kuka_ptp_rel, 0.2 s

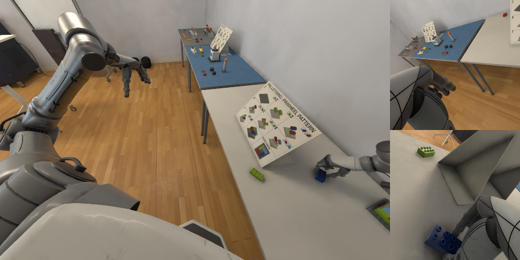R joints 46 61 -54 66 116 -63 -76, 645 -443 23, -1 0 -100, 27 96 -1, 18, tips 15 27 134, 16 75 136, 7 47 80, -11 43 71. L joints 13 70 20 133 71 -99 38, 494 458 366, 0 0 -100, -100 0 0, 104, tips 9 10 133, 25 -112 135, 7 -113 135, -11 -113 131. Torso joints 728. Base. Camera 127 32 665, 61 27 -75, 40 -91 0

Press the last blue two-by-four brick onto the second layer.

R: GRIP(0.2)
R: SET_thumb({thumb_x 0.8, thumb_y 5.8, thumb_z 0.0})
R: SET_index({index_x 1.0, index_y -7.1, index_z 0.1})
